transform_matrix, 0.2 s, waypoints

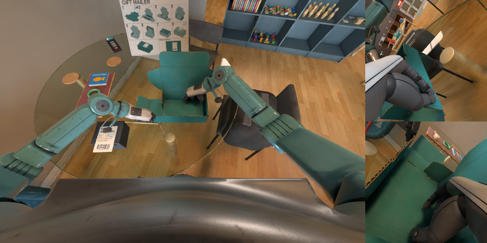R 535 -54 37, 1 0 -100, 22 98 0, 28, tips 15 17 124, 15 77 125, 6 43 74. L 426 159 42, 24 -8 -97, 1 100 -8, 0, tips 15 -41 124, 18 -53 126, 6 -44 68. Base. Head 0 62. Camera 144 0 563, 47 0 -88, 0 -100 0
right matrix: -0.976 0.217 0.006 0.535 0.217 0.976 -0.002 -0.054 -0.007 -0.001 -1.000 0.037; gripper: 0.028; thumb: 0.015 0.017 0.124; index: 0.015 0.077 0.125; middle: 0.006 0.043 0.074
left matrix: -0.970 0.012 0.243 0.426 -0.008 0.996 -0.085 0.159 -0.243 -0.084 -0.966 0.042; gripper: 0.000; thumb: 0.015 -0.041 0.124; index: 0.018 -0.053 0.126; middle: 0.006 -0.044 0.068
base: 0.000 0.000 0.000
head: -0.001 1.080

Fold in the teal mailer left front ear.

right matrix: -0.976 0.217 0.006 0.535 0.217 0.976 -0.001 -0.054 -0.006 0.000 -1.000 0.037; thumb: 0.015 0.016 0.124; middle: 0.006 0.044 0.074
left matrix: -0.970 0.042 0.239 0.437 0.020 0.996 -0.091 0.164 -0.242 -0.083 -0.967 0.042; thumb: 0.015 -0.043 0.123; index: 0.017 -0.049 0.124
head: -0.002 1.074
